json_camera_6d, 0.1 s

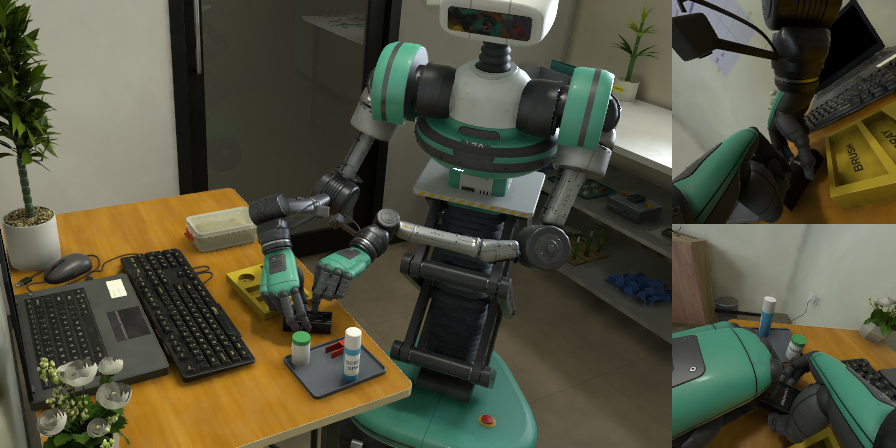R -62 181 1266, 30 87 38, -5 41 -91, 40, tips 15 18 124, 24 74 125, 6 74 125, -10 43 55, -22 42 51. L -37 160 1270, -37 93 0, 50 20 84, 0, tips 21 -44 80, 17 -47 124, 6 -44 74, -10 -41 66, -22 -38 60. Base. Camera 760, 5 -89 -45
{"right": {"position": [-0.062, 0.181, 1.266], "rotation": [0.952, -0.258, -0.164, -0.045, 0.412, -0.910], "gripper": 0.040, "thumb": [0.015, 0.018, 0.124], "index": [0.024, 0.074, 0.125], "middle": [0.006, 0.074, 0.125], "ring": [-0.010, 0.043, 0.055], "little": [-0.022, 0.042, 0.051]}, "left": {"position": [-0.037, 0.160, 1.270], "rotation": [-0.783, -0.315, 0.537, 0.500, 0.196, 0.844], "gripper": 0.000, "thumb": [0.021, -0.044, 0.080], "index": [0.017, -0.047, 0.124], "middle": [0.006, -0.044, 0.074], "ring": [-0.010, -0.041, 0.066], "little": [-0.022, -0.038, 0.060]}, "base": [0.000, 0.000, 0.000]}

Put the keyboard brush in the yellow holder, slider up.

{"right": {"position": [-0.062, 0.184, 1.268], "rotation": [0.952, -0.259, -0.165, -0.044, 0.415, -0.909], "gripper": 0.026, "thumb": [0.017, 0.048, 0.115], "index": [0.021, 0.058, 0.122], "middle": [0.005, 0.059, 0.121], "ring": [-0.010, 0.042, 0.056], "little": [-0.022, 0.042, 0.051]}, "left": {"position": [-0.020, 0.145, 1.264], "rotation": [-0.782, -0.315, 0.538, 0.503, 0.191, 0.843], "gripper": 0.000, "thumb": [0.022, -0.044, 0.080], "index": [0.017, -0.045, 0.123], "middle": [0.006, -0.044, 0.075], "ring": [-0.010, -0.041, 0.067], "little": [-0.022, -0.039, 0.060]}, "base": [0.000, 0.000, 0.000]}
